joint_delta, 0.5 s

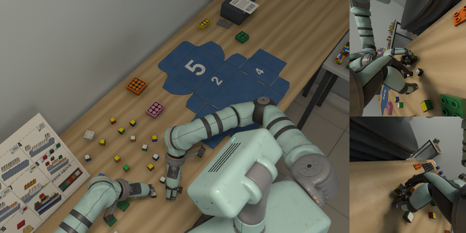R joints 75 32 -69 105 120 -81 -31, 348 35 35, 3 -2 -100, -70 71 -3, 50, tips 13 11 104, 21 73 105, 6 73 105. L joints 41 69 -40 130 109 -60 -46, 380 134 58, 29 -20 -94, 35 93 -8, 19, tips 12 -18 104, 13 -61 106, 5 -37 62. Torso joints 184. Base. Camera -49 246 1185, 47 -26 -84, -49 -87 -1

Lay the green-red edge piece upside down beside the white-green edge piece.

R615426403529395461697485t504543483i498475496m499475493 L501499500498501499499499t500501500i500500500m500500500 B500500500
